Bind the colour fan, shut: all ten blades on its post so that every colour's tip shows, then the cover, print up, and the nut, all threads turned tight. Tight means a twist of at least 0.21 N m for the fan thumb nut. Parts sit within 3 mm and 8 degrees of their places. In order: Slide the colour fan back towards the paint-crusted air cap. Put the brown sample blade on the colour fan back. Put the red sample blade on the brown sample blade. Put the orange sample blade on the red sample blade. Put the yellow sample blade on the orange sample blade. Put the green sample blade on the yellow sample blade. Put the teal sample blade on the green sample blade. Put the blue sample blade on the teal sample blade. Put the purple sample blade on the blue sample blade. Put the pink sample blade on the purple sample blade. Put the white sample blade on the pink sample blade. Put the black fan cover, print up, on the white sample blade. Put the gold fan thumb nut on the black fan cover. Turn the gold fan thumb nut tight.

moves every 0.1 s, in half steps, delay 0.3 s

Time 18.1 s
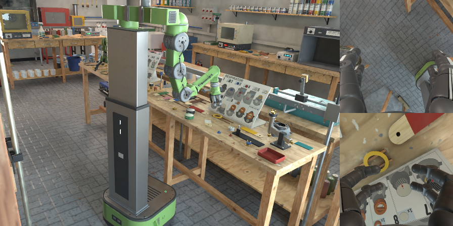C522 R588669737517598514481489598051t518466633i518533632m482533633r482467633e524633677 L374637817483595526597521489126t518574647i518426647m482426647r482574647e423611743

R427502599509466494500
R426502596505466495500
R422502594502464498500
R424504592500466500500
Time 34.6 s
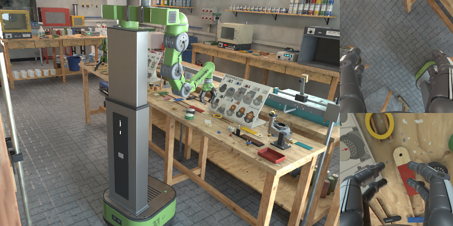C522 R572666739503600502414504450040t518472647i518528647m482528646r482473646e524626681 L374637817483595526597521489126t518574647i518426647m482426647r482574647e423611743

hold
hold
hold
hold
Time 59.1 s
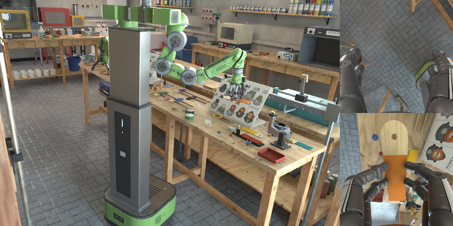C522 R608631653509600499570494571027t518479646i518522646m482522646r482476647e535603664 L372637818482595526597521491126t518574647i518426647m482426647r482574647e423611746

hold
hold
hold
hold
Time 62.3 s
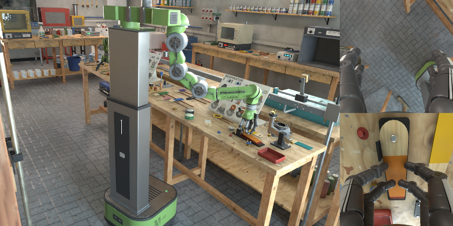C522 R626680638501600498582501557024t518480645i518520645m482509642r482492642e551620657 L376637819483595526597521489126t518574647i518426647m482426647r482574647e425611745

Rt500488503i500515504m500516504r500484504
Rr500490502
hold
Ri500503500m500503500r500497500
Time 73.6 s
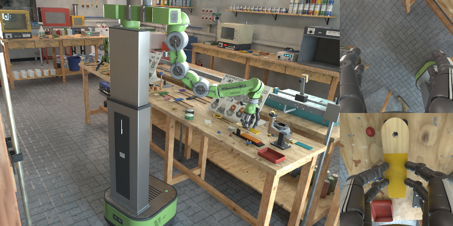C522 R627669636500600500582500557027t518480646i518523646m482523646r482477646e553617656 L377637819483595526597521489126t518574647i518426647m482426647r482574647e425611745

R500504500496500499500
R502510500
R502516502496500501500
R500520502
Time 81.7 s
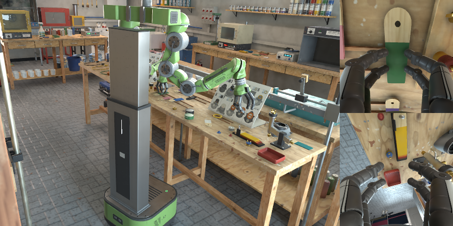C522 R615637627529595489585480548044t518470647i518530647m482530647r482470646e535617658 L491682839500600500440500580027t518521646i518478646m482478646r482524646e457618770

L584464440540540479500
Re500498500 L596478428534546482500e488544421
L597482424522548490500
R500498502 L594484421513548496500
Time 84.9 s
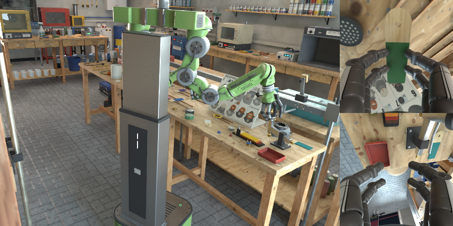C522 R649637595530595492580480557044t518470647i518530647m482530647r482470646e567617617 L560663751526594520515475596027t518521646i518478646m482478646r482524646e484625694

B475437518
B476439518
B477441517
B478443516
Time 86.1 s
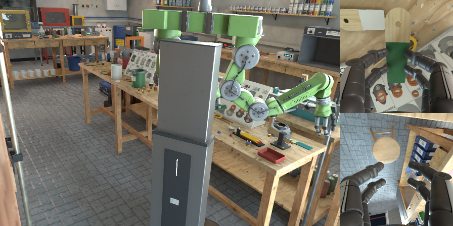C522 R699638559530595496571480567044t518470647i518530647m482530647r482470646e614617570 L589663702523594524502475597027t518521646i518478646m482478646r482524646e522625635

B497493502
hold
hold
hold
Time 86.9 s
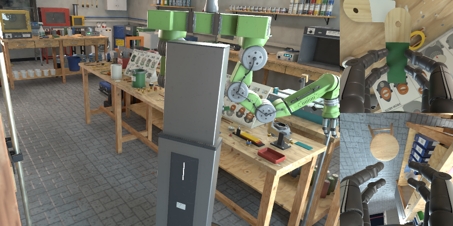C522 R704637557531595497570480568044t518470647i518530647m482530647r482470646e619617566 L592663698523594524500475597027t518521646i518478646m482478646r482524646e526625630

L534500459500522502500
L547502441501532504500
L558502425504538503500
L565502412506544501500
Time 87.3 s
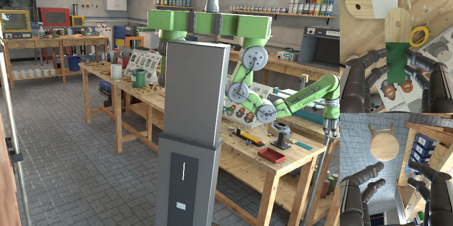C522 R704637556531595497570480568044t518470647i518530647m482530647r482470646e619617566 L596663693523595522509476597027t518521646i518478646m482478646r482524646e527625629

L564502404506544499500
L559502399506544501500
L551502397503542505500
L547502397499542508500
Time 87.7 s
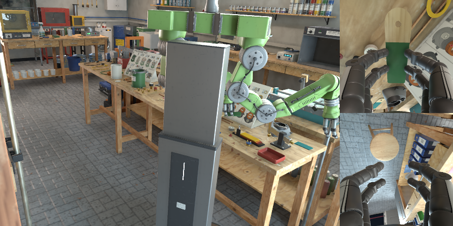C522 R704637556531595497570480568044t518470647i518530647m482530647r482470646e619617566 L610664675528594518538472588027t518521646i518478646m482478646r482524646e530626624

L545502396492542521500
L543500398488542532500
L534502411487538536500
L523506431488530534500
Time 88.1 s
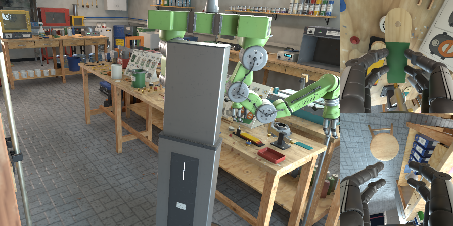C522 R704637556531595497570480568044t518470647i518530647m482530647r482470646e619617566 L621665653524597509565477572027t518521646i518478646m482478646r482524646e536624620

L510512457492518523500
L501518482
L497514495
hold
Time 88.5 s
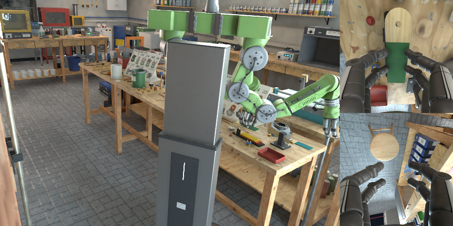C522 R704638556530595497570480568044t518470647i518530647m482530647r482470646e619617566 L626667638502600499582499557027t518521646i518478646m482478646r482524646e551616620

hold
hold
L498504500500498498500
L496508499
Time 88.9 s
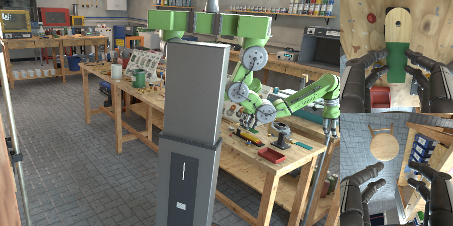C522 R704637556531595497570480568044t518470647i518530647m482530647r482470646e619617566 L626669637501600499582500557027t518521646i518478646m482478646r482524646e551616620

L494514499500498498500
L496518499
L496530499
L498538500
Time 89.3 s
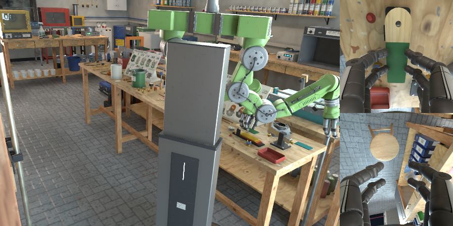C522 R704637556531595497570480568044t518470647i518530647m482530647r482470646e619617566 L626671637502600499582499558027t518521646i518478646m482478646r482524646e550617620

L498534498
L498524500
L496512499t500496498i500508497m500510496r500488496
L496502499t500503500i500499500m500500499r500498499
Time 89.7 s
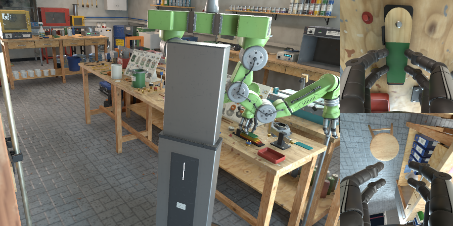C522 R704637556531595497570480568044t518470647i518530647m482530647r482470646e619617566 L626678637502600499582499558027t518521646i518478646m482478646r482524646e550619620

Lt500508501i500493501m500493500r500505500
Lt500509501i500491501m500491501r500506500
Li500491501m500491501
Lt500502500i500496500m500496500
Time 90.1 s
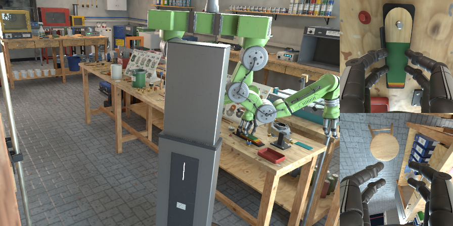C522 R704637556531595497570480568044t518470647i518530647m482530647r482470646e619617566 L626679637502600499582499558030t518524646i518477646m482477646r482524646e549619620

Lm500499500
hold
hold
Rt500498501i500502501m500502501r500498501
Rt500487503i500513503m500512503r500488503
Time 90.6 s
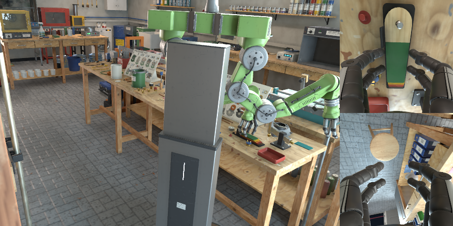C522 R704637556531595497570480568044t518470647i518530647m482530647r482470646e619617566 L626679637502600499582499558044t518530646i518470646m482470647r482530646e549619620

Rt500472503i500528503m500528503r500472503
Rt500465500i500534500m500535500r500462500
Rt500470498i500532497m500533497r500467498
Rt500483497
Rt500490498r500492498
Rt500495498i500504499
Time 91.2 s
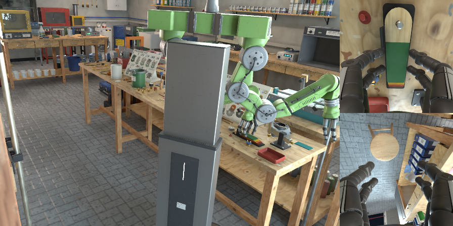C522 R704637556531595497570480568104t518439650i518559650m482559650r482439650e619617566 L626679637502600499582499558044t518530646i518470646m482470647r482530646e549619620

Rt500497499
Rt500511500i500495500m500495500r500505500 L498490500
Rt500514500i500488500m500489500r500511500 L498472500
R499500508r500511500 L491454515503496492500
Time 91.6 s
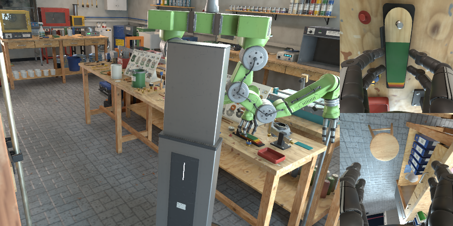C522 R704637556531595497570480568126t518425647i518574647m482574647r482426647e619617566 L626679637502600499582499558044t518530646i518470646m482470647r482530646e549619620

R504506523502502500500t500508499i500490499m500490499r500510499 L478444543508488481500
R511514551506504501500t500506500i500489500m500490499r500510499 L464448575512480470500
R518524582510504500500t500505500i500489500m500490499r500510499 L452466597515476460500
R517530607513504498500t500505500i500488500m500489500r500511500 L442480607514472466500
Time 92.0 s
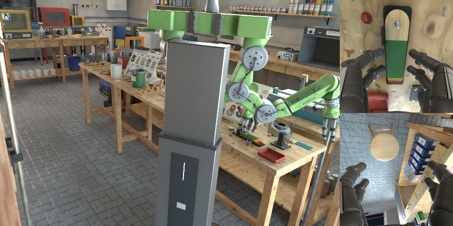C522 R705638558530595497570480568108t518439647i518562647m482563647r482437647e619617566 L625673640507600501580494559044t518530646i518470646m482470647r482530646e545620620

R515534617513504496500t500506500i500489499m500488499r500512499 L437486611509470481500
R511536618513504498500t500507500i500488494m500487495r500512495 L436486608505470495500
R505536619512502500500t500508500i500488489m500488490r500512490 L430486603502470500500
R496534621509502506500t500508499i500494493m500493493r500507493e503506517 L423486598500470500500e484506521
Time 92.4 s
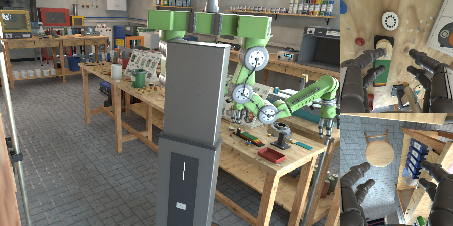C522 R708643576530595502573476564088t518445647i518550647m482551646r482449647e622620571 L616666660529595513564471571044t518530646i518470646m482470647r482530646e529626621

R490532622505502515500t500508495i500496493m500496493r500505493e525488539 L416484594500470500500
R485534615502502525500t500508492i500497495m500496494r500504494e544480547 L411484589502468502500
R483540607496504532500t500508491i500497495e553474554 L407484585502468502500
R484556578495502526500t500505493e539484544 L405486578502470502500
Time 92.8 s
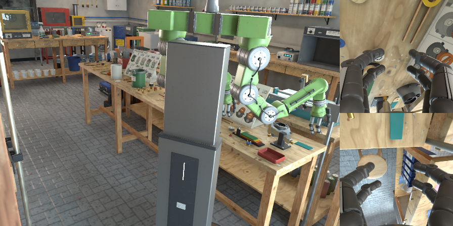C522 R709652602527596507575474561066t518455646i518537638m482537638r482463638e625621578 L601663682527594519547470583044t518530646i518470646m482470647r482530646e526627625

R491572539498500512500t500504495e515508521 L399484573502470500500e490498510
R494576509t500503497i500499500 L394484566500468500500e479498513
R494560499502500500500t500501502i500495499m500496499r500504499e492516497 L390484559500468500500e479498515
R496534497t500499501i500499500m500501500r500499500e494510497 L386484555502470502500e488496510
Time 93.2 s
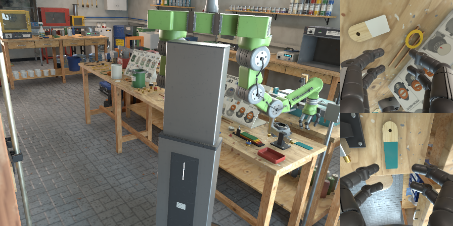C522 R706662622509600504579491560053t518464636i518534633m482533633r482467633e633618586 L581660701521595525527470591044t518530646i518470646m482470647r482530646e521626629

R496514497t500500499m500499500r500501500 L383484550502470502500e478496510
Rt500501496i500503500m500502500r500498500 L380486543500468502500e478496510
Ri500502500m500501500 L379486537500468502500e476496510
L379486529500468502500e476496508
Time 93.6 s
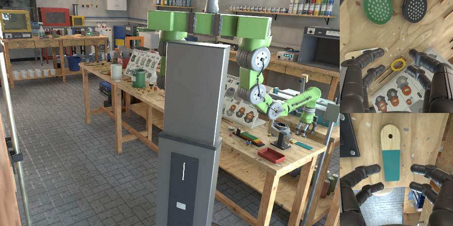C522 R706674622508600504580491560050t518465636i518531632m482532632r482468632e632621586 L558656713515595529506470595044t518530646i518470646m482470647r482530646e516626631

L378484523500468500500e477496506
L376484514500470502500e475498504
L375484508500470502500e475500504
L376484502500468502500
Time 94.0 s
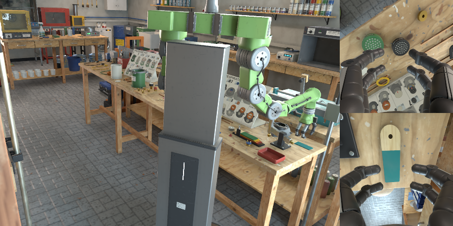C522 R706674622508600504579491560051t518467633i518533632m482533632r482467632e632620586 L532654721508595531484471594044t518530646i518470646m482470647r482530646e510625633

L375484496500468502500
L377484486500468502500
L378484478500468502500
L379484472502468502500
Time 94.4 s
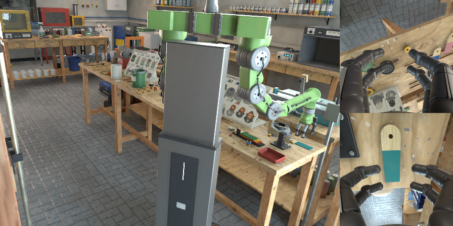C522 R706674622508600504579491560051t518466632i518533632m482533632r482467632e632621586 L506650723501595531463471588044t518530646i518470646m482470647r482530646e504624633

L380484464500468502500
L384484459500468502500
L385484451500466502500
L388484445500466502500
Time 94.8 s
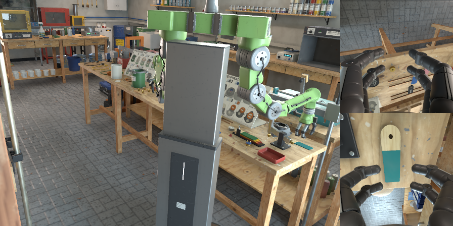C522 R706674622508600504579491560051t518466632i518533632m482533632r482467632e632621586 L480647718493595531444471577044t518530646i518470646m482470647r482530646e499623632

L391484438498468500500
L396484432498468500500
L400484425498468502500
L406484422498468502500
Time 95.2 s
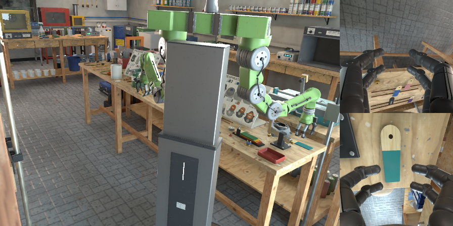C522 R706674622508600504579491560051t518466632i518533632m482533632r482467632e632621586 L455644707486595528427471561044t518530646i518470646m482470647r482530646e494622629

L413486419498468502500e480498484
L430488426500472502500e484500485
L453490447500480502500e490500488
L475494469500490502500e495500493
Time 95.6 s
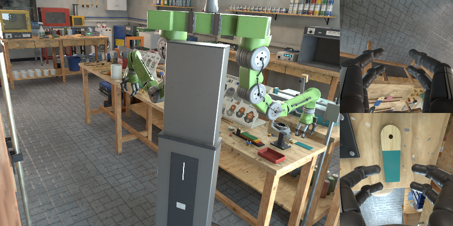C522 R706674622508600504579491560051t518466632i518533632m482533632r482467632e632621586 L434640691481595523414472543044t518530646i518470646m482470647r482530646e489620626

L490498488e498500498
L498500498500498500500e498500500
Le498500500
hold
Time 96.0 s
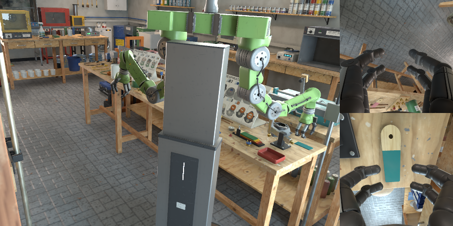C522 R706674622508600504579491560051t518466632i518533632m482533632r482467632e632621586 L425639681477595521410471532044t518530646i518470646m482470647r482530646e488620624

R498506498500500502500 L498498498
R497520495497502504500
R495536495497502508500
R493550495496502513500
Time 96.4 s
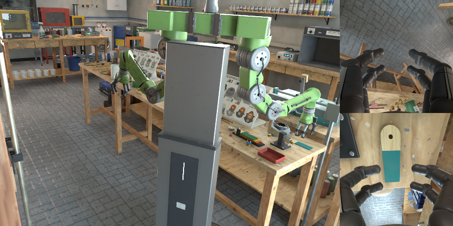C522 R706674622508600504579491560051t518466632i518533632m482533632r482467632e632621586 L426639682477595521410471532044t518530646i518470646m482470647r482530646e488620624

R495552495496502511500
R497544495
R498534498
R498528498
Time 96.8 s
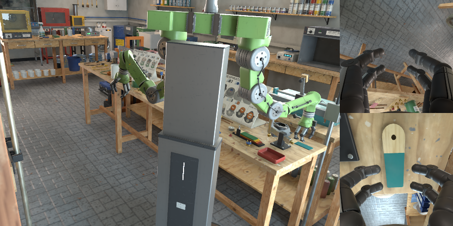C522 R704682621501600501581499559051t518466632i518533632m482533632r482467632e635620587 L425639682477595521410471532044t518530646i518470646m482470647r482530646e488620625

R498518498
R498510498
Rt500505499i500495499m500495499r500506499
hold
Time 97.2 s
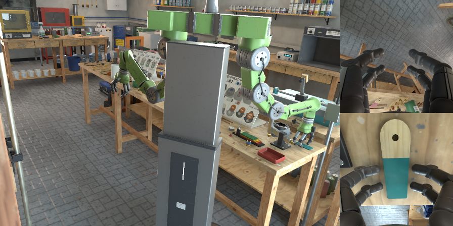C522 R704689621500600501581500559051t518466632i518533632m482533632r482466632e635621587 L425639682477595521410471532044t518530646i518470646m482470647r482530646e488620624

hold
Ri500496499m500496499r500505499
R496506497t500505500i500495500m500495500r500505500
Rt500507500i500495500m500495500
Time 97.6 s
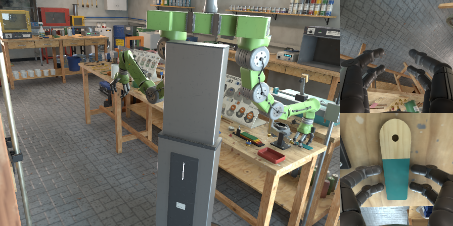C522 R704690621501600501581499559043t518471631i518530631m482530631r482471631e635621587 L425639682477595521410471532044t518530646i518470646m482470647r482530646e488620625

Rt500501500i500499500m500499500r500500501
Rt500503498i500494497m500494497r500505498
hold
Ri500494498m500494498
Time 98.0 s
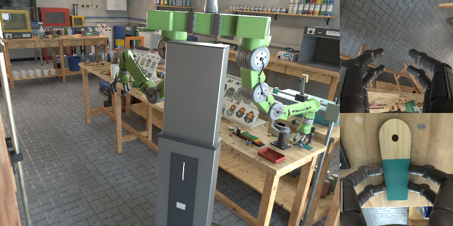C522 R704690621501600501581499559038t518473631i518528631m482528631r482474631e635621587 L425639682477595521410471532044t518530646i518470646m482470647r482530646e488620625

hold
hold
R496490497
R496470497
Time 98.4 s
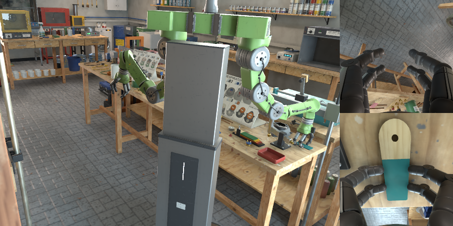C522 R704690621501600501581499559038t518473630i518527630m482527630r482474630e635621587 L425639682477595521410471532044t518530646i518470646m482470647r482530646e488620625

R500434498
R501402496t500504499i500494498m500494498r500506498
R504384489501498494500
R509378475504496487500t500505498i500492497m500492497r500508497
R521382453509494475500
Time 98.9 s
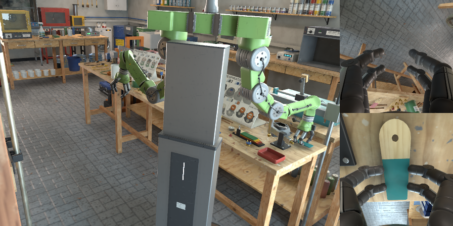C522 R704681621501600501581499559038t518473630i518527630m482527630r482474630e634620587 L426639682477595521410471532044t518530646i518470646m482470647r482530646e488620624

R530392434510494467500t500506498i500490497m500490497r500510497
R532398424505492470500
R532398423500492480500t500507497i500489496m500489496r500512496
R532406426497494485500t500508497i500488495m500488495r500513495
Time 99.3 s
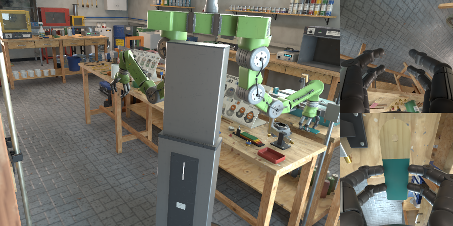C522 R708656615515599506578485561037t518473630i518527630m482527630r482474630e630618582 L425639682477595521410471532044t518530646i518470646m482470647r482530646e488620624

R526416434496494487500
R517438450496496491500t500509496i500486494m500486494r500514494
R510460467497498493500i500485493r500515493
R505482483t500510496i500484493m500484493r500516493
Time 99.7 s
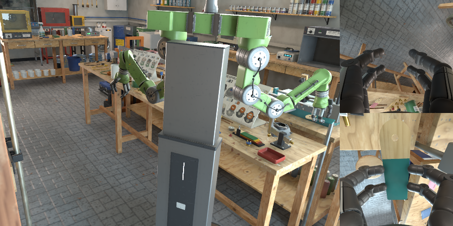C522 R715636599529595508571473565037t518473631i518526630m482527630r482474630e632613577 L425639682477595521410471532044t518530646i518470646m482470647r482530646e488620625

hold
Rt500511495i500483492m500483492r500518492
hold
Rt500512494i500481491m500481491r500519491
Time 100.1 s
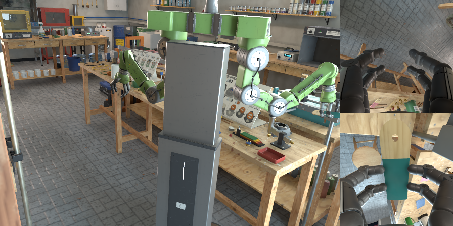C522 R717628594533594507569471566037t518473631i518526630m482527630r482474630e633611576 L425639682477595521410471532044t518530646i518470646m482470647r482530646e488620625

B501504499
B504510498
B507517496
B510523494
B513530492
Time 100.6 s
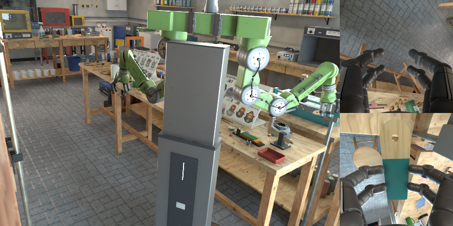C522 R716629594532594507569471566037t518473631i518527630m482527630r482474630e632611577 L425638683477595521410471532044t518530646i518470646m482470647r482530646e487620626

B515536490
B518542489
B520548487
B522553486
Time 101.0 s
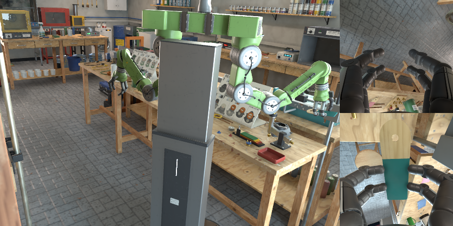C522 R708629600533594506571471565037t518473631i518527630m482527630r482474630e623611585 L418639695478595522410471534044t518530646i518470646m482470647r482530646e479620637

B524556485
B526560484
B527563483
R498498502 B527565483
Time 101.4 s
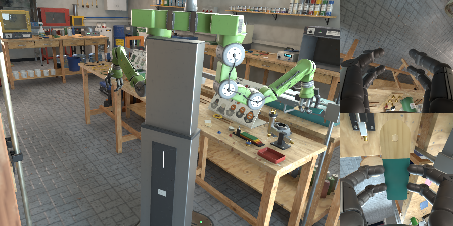C522 R693629611533594505573471562037t518473631i518527630m482527630r482474630e608611599 L407639718478595523412471537044t518530646i518470646m482470647r482530646e466620657

B528567482
B529568482
B529568482
B529567482
